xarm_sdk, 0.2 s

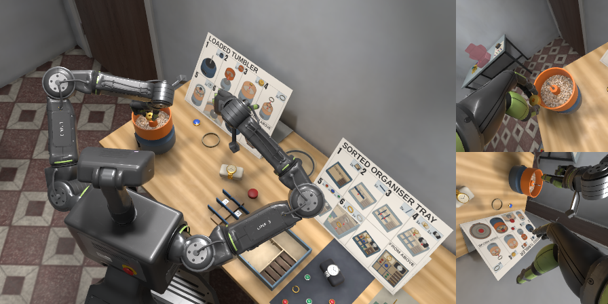R 497 -113 358, 82 -17 -55, -1 95 -31, 96, tips 15 -12 123, 21 106 124, 4 106 125, -13 107 122, -28 104 102. L 429 190 226, 0 3 -100, -25 -97 -3, 20, tips 14 -26 124, 24 -61 125, 6 -62 125, -10 -42 56, -22 -42 51. Base. Camera -410 -534 1522, 51 26 -82, 44 -90 -1
right.set_servo_cartesian([497.4, -113.1, 358.2, -150.5, 50.6, -155.8])
right.set_gripper_position(850)
right.move_thumb(15.0, -12.1, 123.1)
right.move_index(21.1, 105.7, 124.2)
right.move_middle(4.0, 106.4, 125.3)
right.move_ring(-12.5, 106.7, 121.6)
right.move_little(-28.1, 104.4, 102.2)
left.set_servo_cartesian([429.2, 190.2, 226.1, -178.2, 0.3, -14.6])
left.set_gripper_position(180)
left.move_thumb(14.3, -26.4, 123.9)
left.move_index(23.9, -61.1, 125.1)
left.move_middle(6.2, -62.5, 124.9)
left.move_ring(-10.0, -42.0, 56.0)
left.move_little(-22.0, -42.1, 50.8)
base.move(0.0, 0.0, 0.0)

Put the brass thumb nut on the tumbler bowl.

right.set_servo_cartesian([497.0, -113.5, 358.4, -150.4, 50.6, -155.7])
right.move_thumb(14.9, -12.0, 123.1)
right.move_index(21.1, 105.6, 124.3)
right.move_ring(-12.6, 106.7, 121.6)
left.set_servo_cartesian([465.3, 212.7, 226.7, -177.8, -0.1, -9.5])
left.set_gripper_position(50)
left.move_thumb(16.8, -43.8, 119.4)
left.move_index(22.4, -53.4, 122.8)
left.move_middle(6.3, -54.4, 121.9)
left.move_ring(-10.5, -41.5, 56.6)
left.move_little(-21.4, -41.7, 51.0)
base.move(0.0, 0.1, 0.0)
